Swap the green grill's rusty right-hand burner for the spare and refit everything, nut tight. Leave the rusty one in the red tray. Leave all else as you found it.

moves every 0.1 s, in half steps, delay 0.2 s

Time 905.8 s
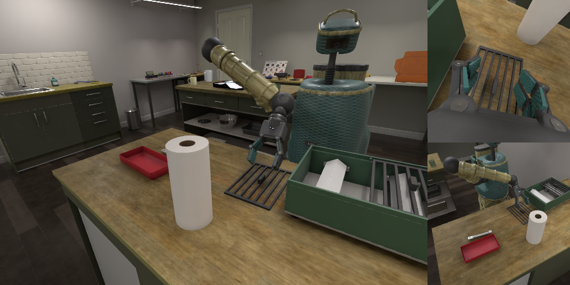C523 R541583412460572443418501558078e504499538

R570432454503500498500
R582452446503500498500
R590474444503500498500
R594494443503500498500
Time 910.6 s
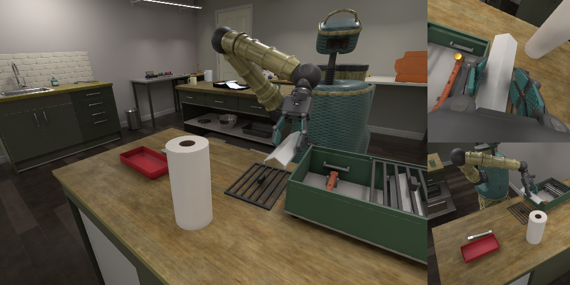C523 R546571405463576446418501557059e508495534

R415542553e448544570
R414546551e451546568
R416548550e454548568
R419550551e457552569
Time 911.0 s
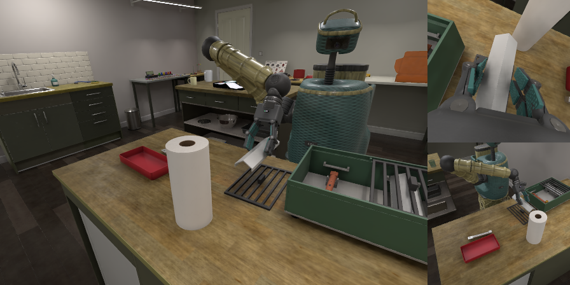C523 R530579415463576446418501557059e497505550

R419554551e460556567
R424558548501500502500e464556562
R430560543
R445556533
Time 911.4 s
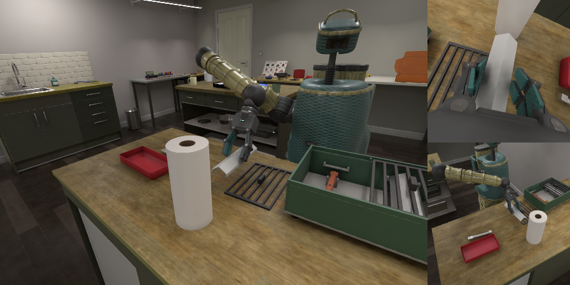C523 R512590426463576447418501557059e488517564

R462552522
R483542511
R497530502
R501520502
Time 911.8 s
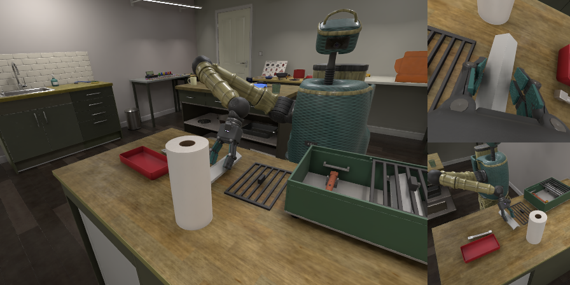C523 R501603432463576447418500557059e483525570

R500516500
R500510500
hold
hold
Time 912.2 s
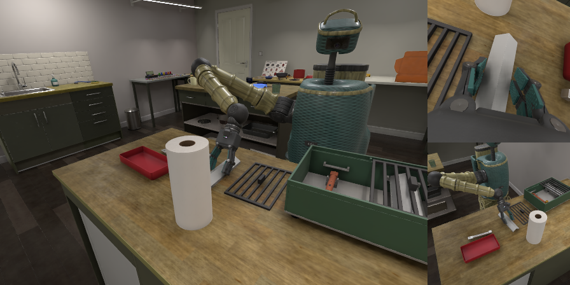C523 R501606433463576446418500557059e483526570

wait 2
R502502499500500500512
R500500500
R500496500
hold
